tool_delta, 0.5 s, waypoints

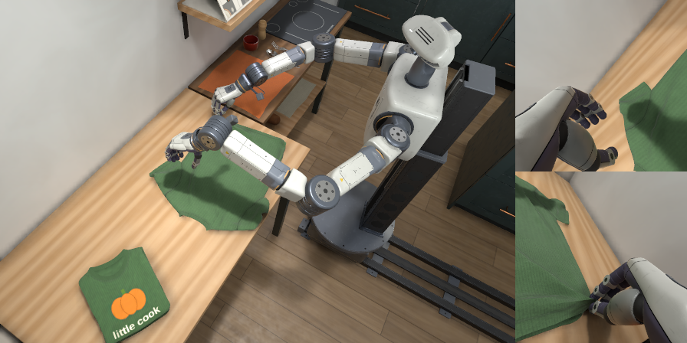R -86 1089 1017, -31 94 -13, -86 -34 -37, 0, tips 17 41 126, 24 54 126, 6 50 127, -13 47 122, -27 48 109. L -159 907 646, -11 98 -14, 80 1 -60, 43, tips 15 -18 124, 21 -76 126, 4 -76 126, -12 -77 122, -28 -79 109. Base. Camera 1917, 6 83 56, 100 -7 0

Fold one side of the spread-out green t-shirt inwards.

R500500500t501534484i495481491m499489494r500500500l500501500 L499427559501489506501t500500500i500500500m500501500r500500500l500500500 B500500500
